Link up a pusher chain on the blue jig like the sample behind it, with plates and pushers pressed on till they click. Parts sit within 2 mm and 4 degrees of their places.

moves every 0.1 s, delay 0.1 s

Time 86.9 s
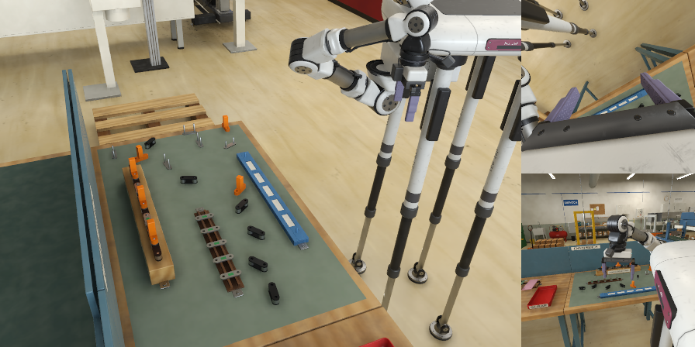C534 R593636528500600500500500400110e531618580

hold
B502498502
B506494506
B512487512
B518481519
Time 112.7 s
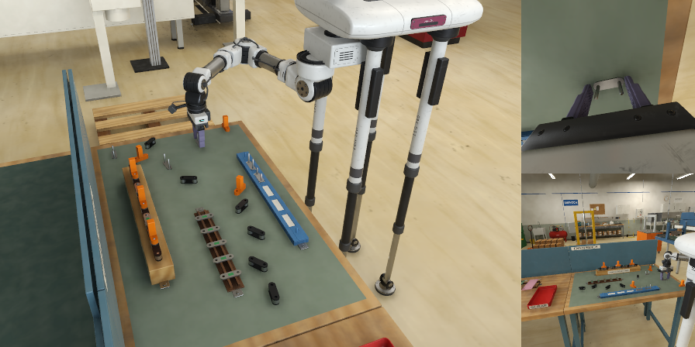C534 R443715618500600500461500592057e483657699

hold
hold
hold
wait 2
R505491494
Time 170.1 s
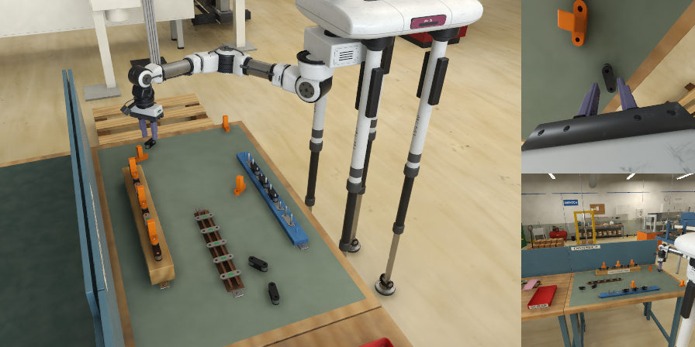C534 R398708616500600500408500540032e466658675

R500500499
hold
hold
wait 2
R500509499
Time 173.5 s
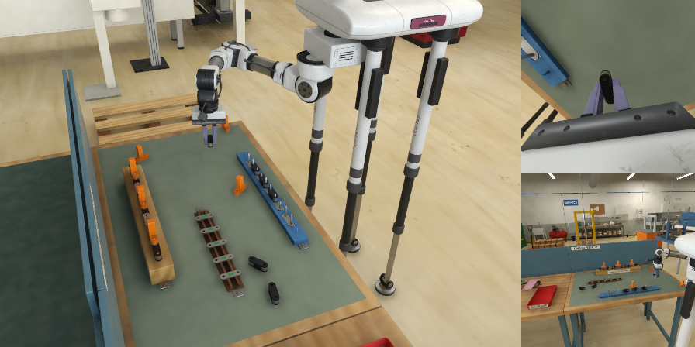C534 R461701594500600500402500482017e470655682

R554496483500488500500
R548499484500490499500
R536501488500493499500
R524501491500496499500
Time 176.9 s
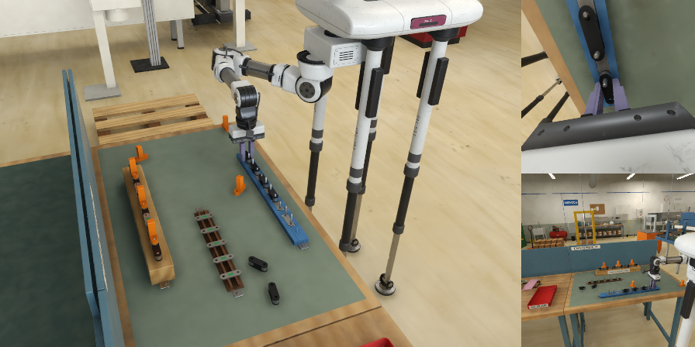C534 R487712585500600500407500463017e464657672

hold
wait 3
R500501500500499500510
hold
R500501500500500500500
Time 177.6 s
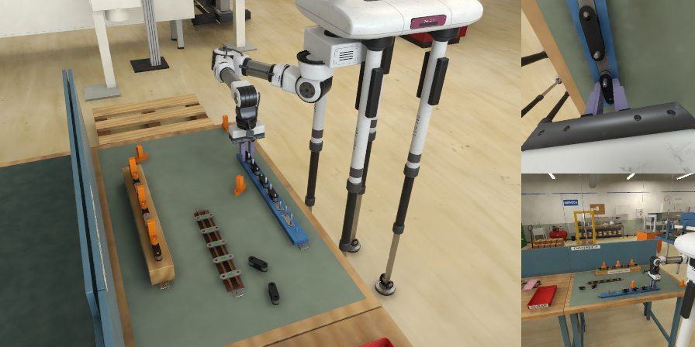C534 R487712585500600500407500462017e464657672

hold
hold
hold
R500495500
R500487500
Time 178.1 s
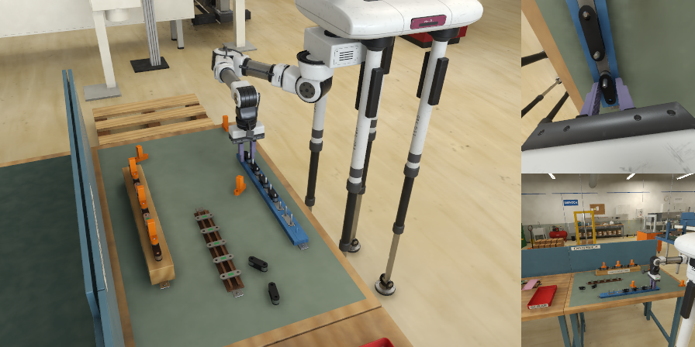C534 R487712585500600500407500463027e464657672

R500477500
R500469500e501487497
R500470500
R500477500
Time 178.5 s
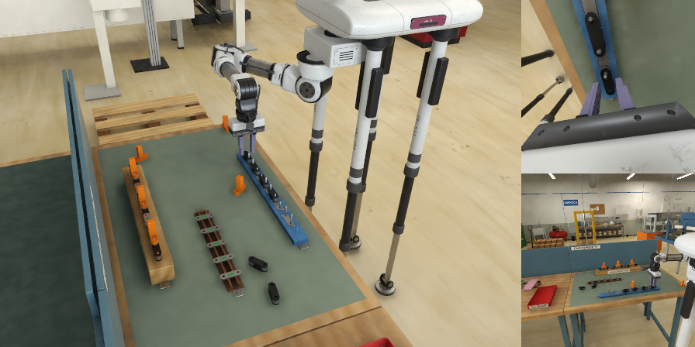C534 R487702585500600500407500463027e465652672

R500486500
R500494500
R500499500
hold
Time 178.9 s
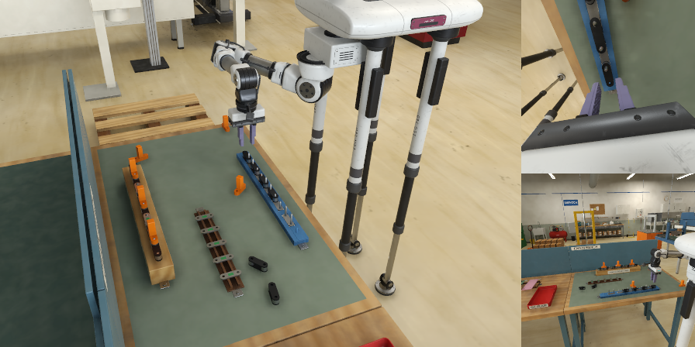C534 R487697585500600500407500463027e465650671

R500500500
B500502500
B500507500
B499515500
B499522500
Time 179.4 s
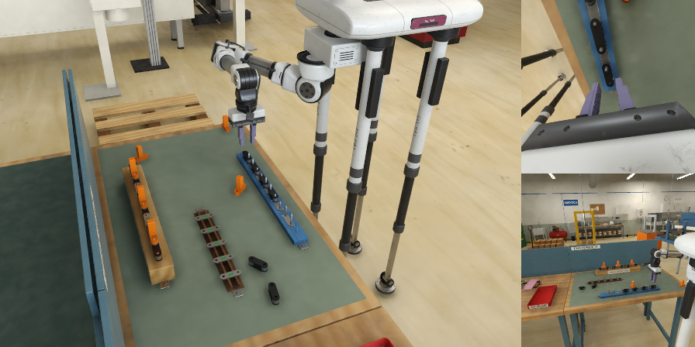C534 R488696584500600500407500463027e466650669

B499529500
B499534500
B498538500
B498540500
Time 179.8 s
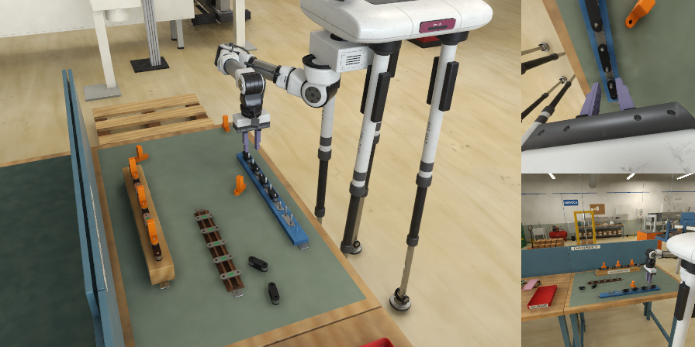C534 R493697572500600500407500463027e472650657

B499541500
B499539500
B499537500
B499532500
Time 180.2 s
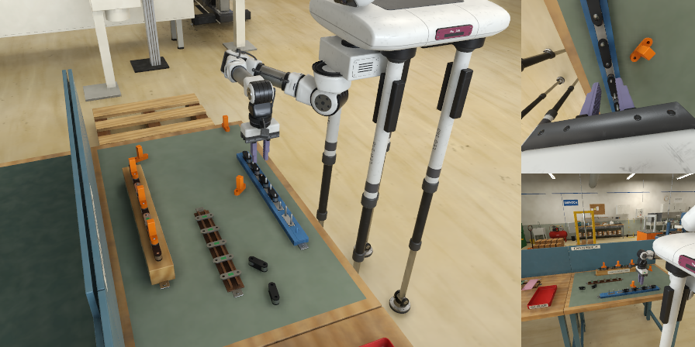C534 R500697557500600500407500463027e478650641

B499527500
B499520500
B499513500
hold
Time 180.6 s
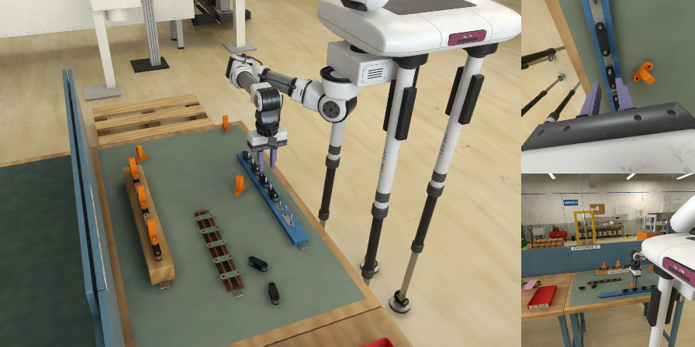C534 R504697547500600500407500463027e482650633

hold
hold
R500501489 B500501500
R501503476
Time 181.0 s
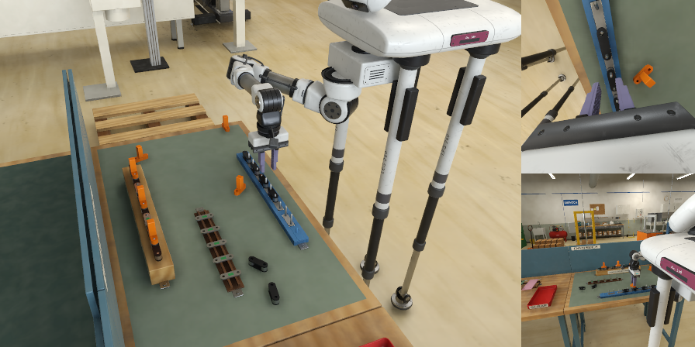C534 R504697547500600500407500463027e481650631

R502505459500501500500
R501505448500502500500
R501506442500503500500
R502506440500503500503
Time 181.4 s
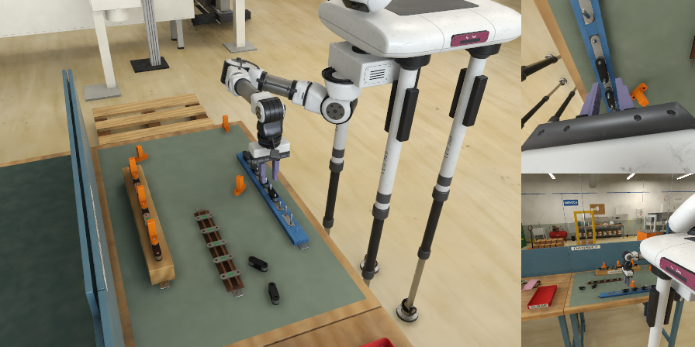C534 R505698529501600501407501464027e476647610

R502506440
R502506440499503500505
R502507439499503500500e503505443
R502507439499503501500e507506442
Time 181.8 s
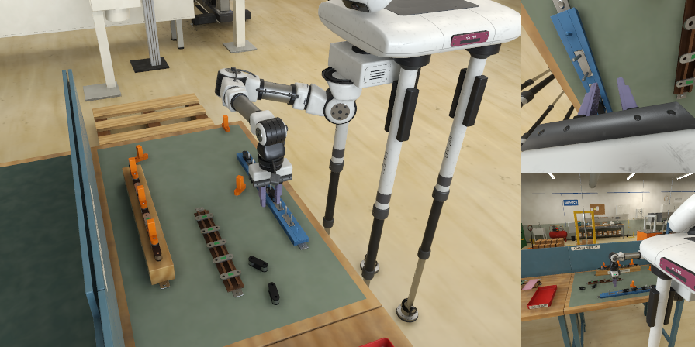C534 R505701504501600501405501469032e475647585

R502507440500503501500
R502506440499504500500
R502506440499503500500
R501507439499503500500
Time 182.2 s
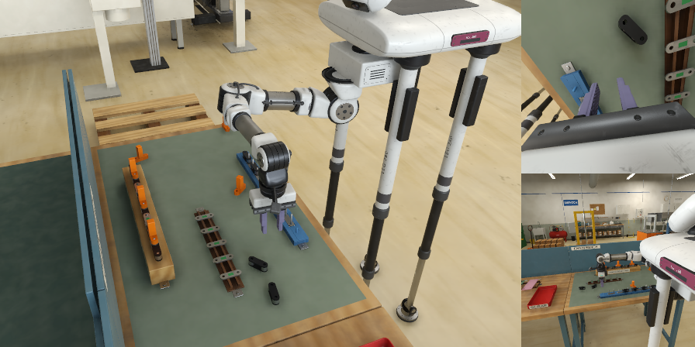C534 R506704478501600501404501473032e481649561

R501507439500503500500
R501507441500503500500
R502506445499502501500
R502506452
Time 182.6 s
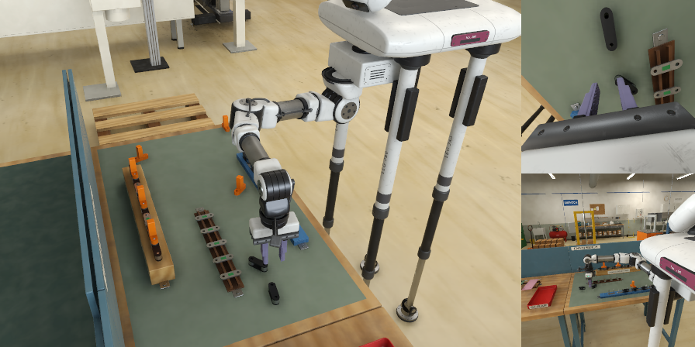C534 R506706454501600501403501477032e494652539

R501504463499501500500
R500503475
R499502488
R499501496
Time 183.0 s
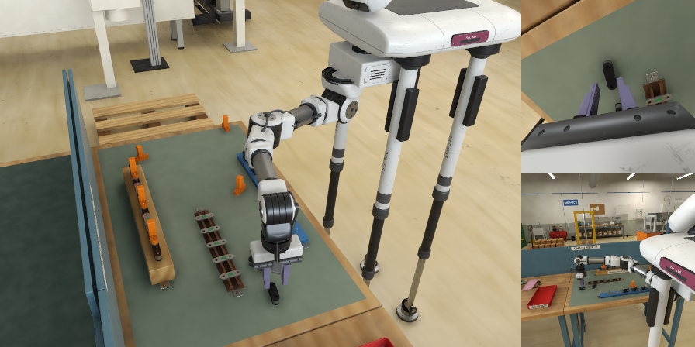C534 R506708440501600501402501478032e503654529

hold
hold
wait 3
R499508500
R498517499
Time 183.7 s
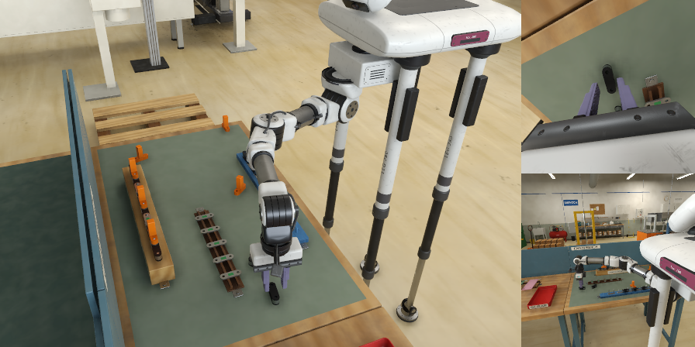C534 R506708440501600500402501478032e503654529

R498520499500499501500
R499516500
R500509500
hold
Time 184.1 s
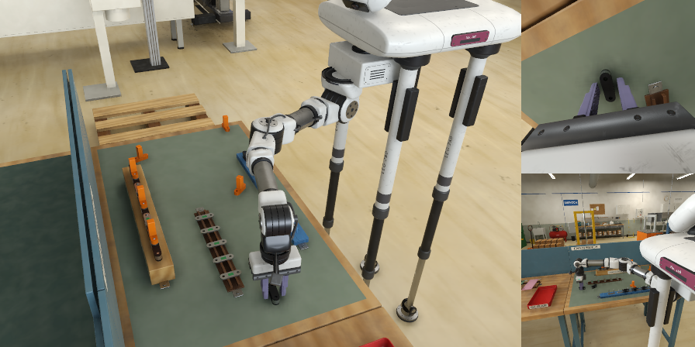C534 R506716439500600500403500477032e503657529

hold
R500499500500500500468
hold
hold
hold
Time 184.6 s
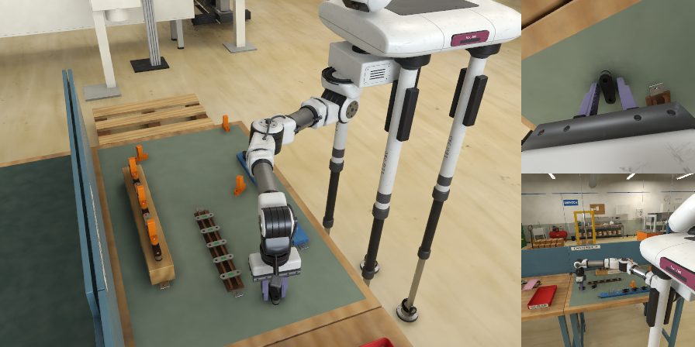C534 R505716439500600500403500477032e503657529

hold
hold
hold
hold
R502493506
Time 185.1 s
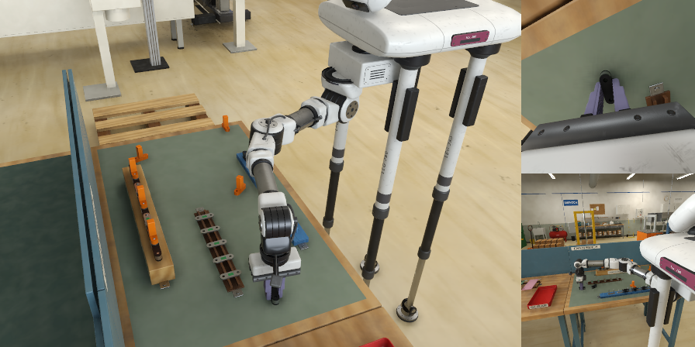C534 R505716439500600500403500477017e503657529

R504485514
R507479528500499500500
R511478539500497499500
R513480547500496499500
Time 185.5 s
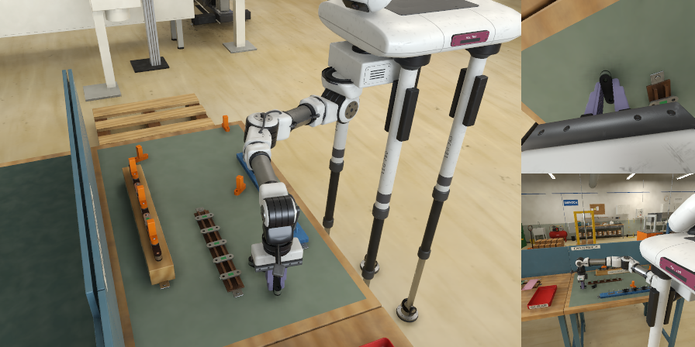C534 R508710447499600500403499476017e494652538

R515485551500496499500
R515487553501496500500
R515489554501495500500
R515489554501495500500e482495538
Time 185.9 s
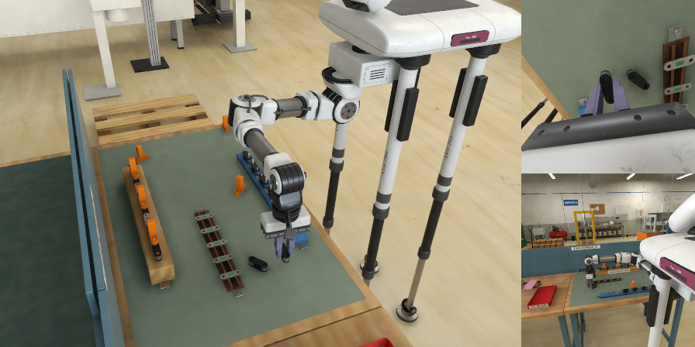C534 R514703468499600500405499470017e484647556

R515490553501496499500e484497538
R514493548501496499500
R512496541
R509499531500498500500
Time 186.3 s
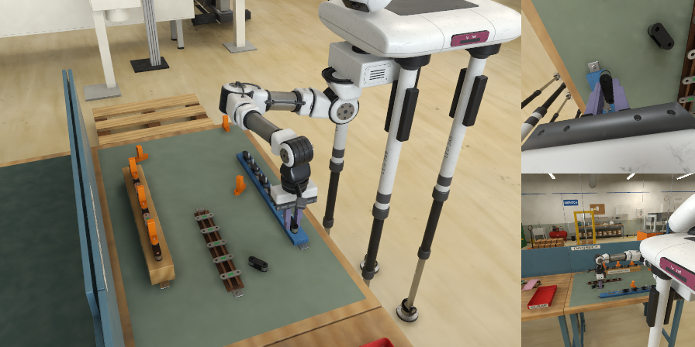C534 R520700487500600500406500465017e480646567

R506500521
R503500511
hold
hold
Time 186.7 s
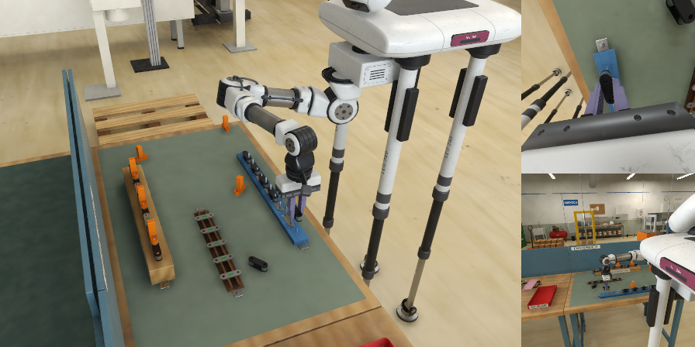C534 R522700497500600500407500463017e478646575

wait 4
R500501499
R499503499
R498505499
R498505499
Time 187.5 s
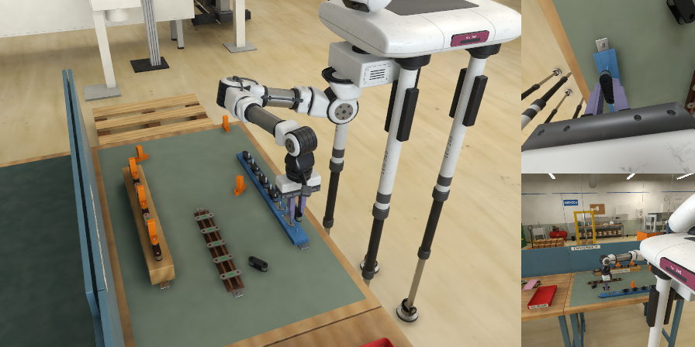C534 R522701496500600500407500463017e478646574

R499505499
R500506500
R500506500
R500505500
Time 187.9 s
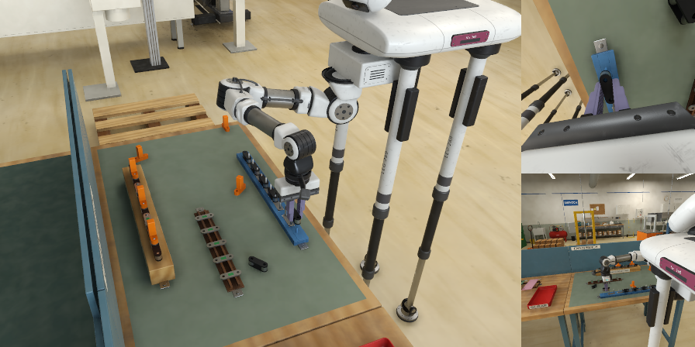C534 R522703496500600500407500463017e477647574

R500505500
R500506500
R500506500
R500505500
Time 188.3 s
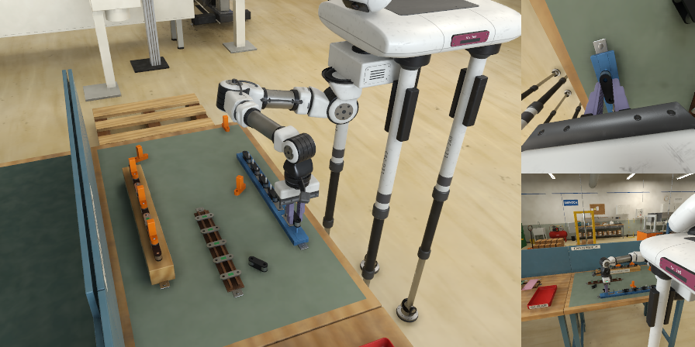C534 R522706496500600500407500463017e477648574

R500505500
R500505500
R500506500
R500506500
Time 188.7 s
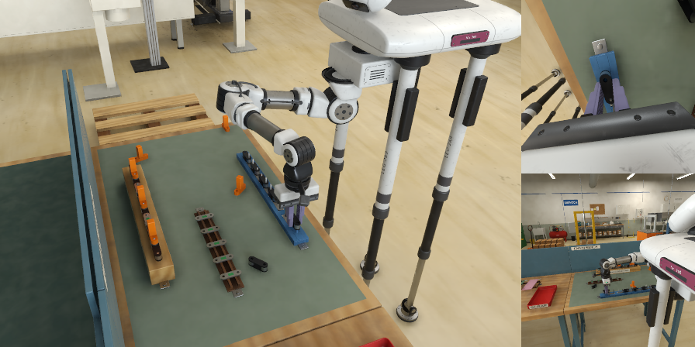C534 R522708496500600500407500463017e477649574

R500506500
R501505500
R501505500
R500506500
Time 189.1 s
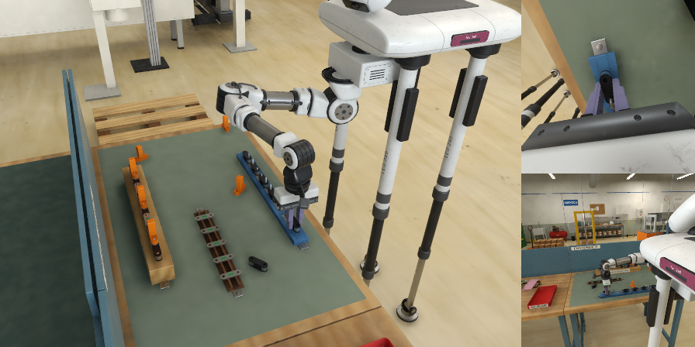C534 R522710496500600500407500463017e477650574

R500505499
hold
hold
hold
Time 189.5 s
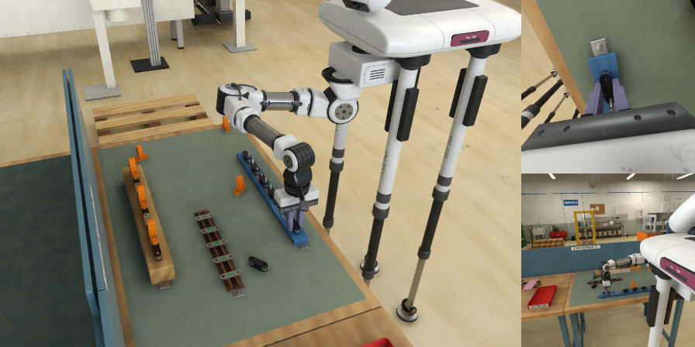C534 R522712496500600500407500463017e477651574

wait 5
R500500500500500500500
hold
hold
hold
R500500500500500500510
hold
hold
hold
R500496500
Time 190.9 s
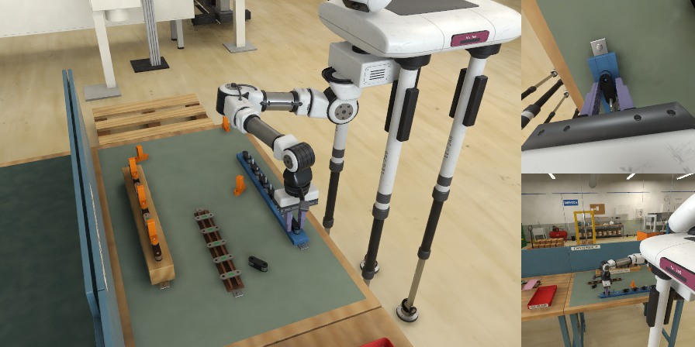C534 R522712496500600500407500463027e477651574

R500487499
R497477496500498500500
R491468488500495500500
R482470477500490500503
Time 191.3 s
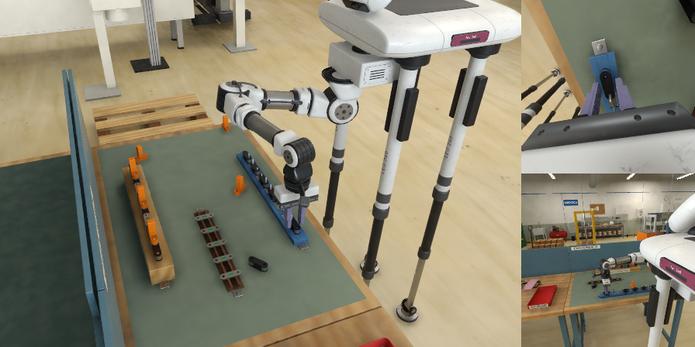C534 R521705495500600500408500461027e478647573

R474486465500482500500
R468504459500476500507
R467514457500472500500
R468517459500473500500
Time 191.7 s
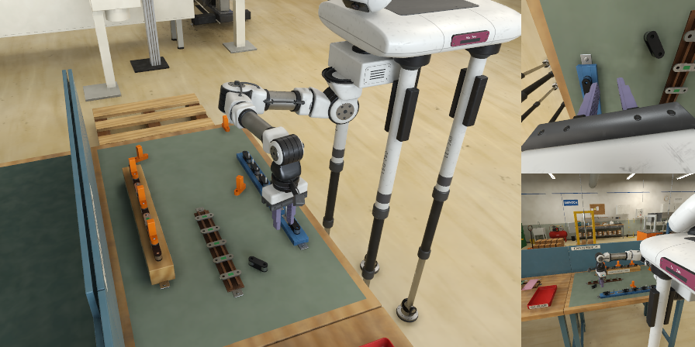C534 R510701481500600500422500438034e480649564

R471517462500477500500
R476515468499483500500
R482512476499489501500
R488508485499494501500
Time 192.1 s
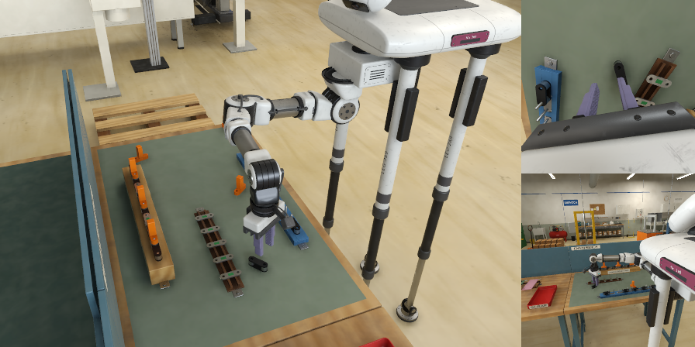C534 R499706467501600501442501419034e483653555

hold
R498501498
hold
hold
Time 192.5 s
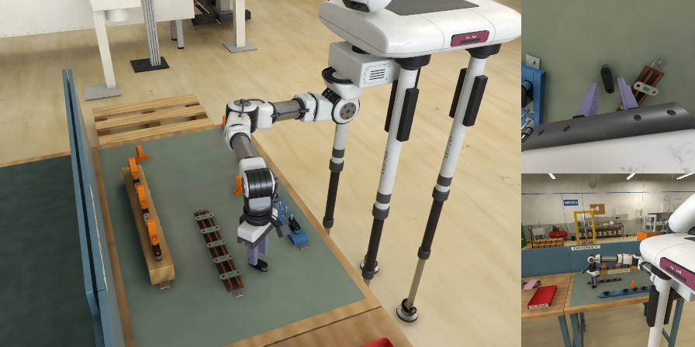C534 R496708464500600500446500416034e485654553

hold
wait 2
R500509501
R501518501
R501520500
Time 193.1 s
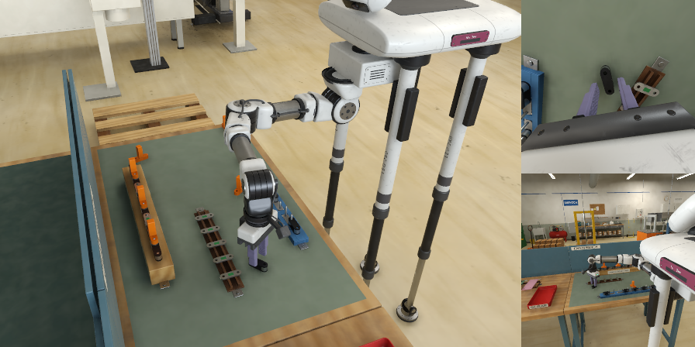C534 R496712464500600500446500416034e484656553

R500516500
R500509500
hold
hold
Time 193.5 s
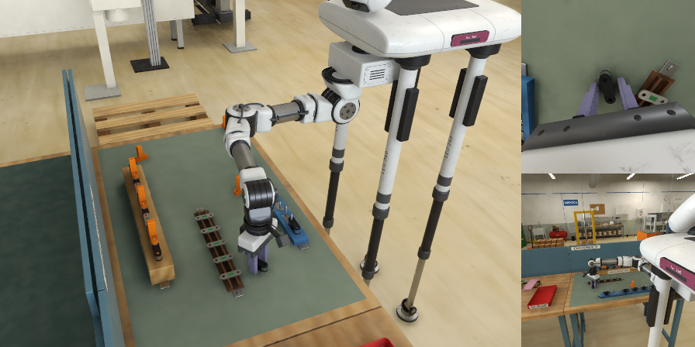C534 R496716464500600500446500416034e484658553

R500500500500501500466
hold
hold
hold
hold
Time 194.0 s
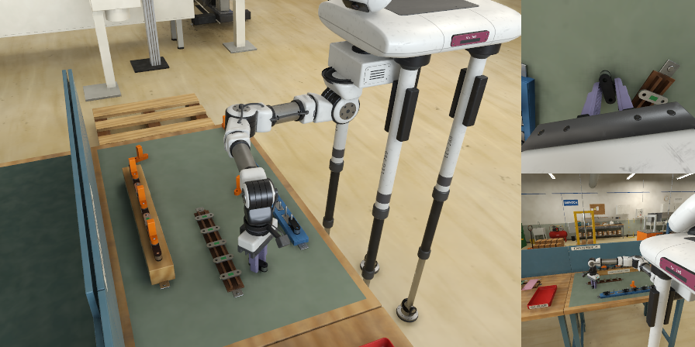C534 R496716464500600500445500416018e484658553

hold
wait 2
R502491507500501500500
R506481516500503500500
R510473530500508500500
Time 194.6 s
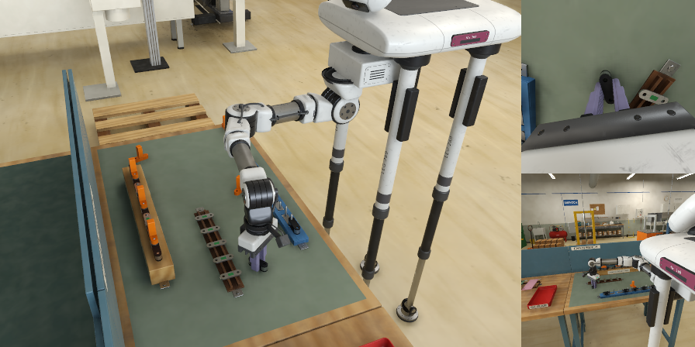C534 R497714466500600500445500417017e483656556

R515471542500514500500
R518474551501519500500
R520477555501522499500e488488542
R520481557501523499500
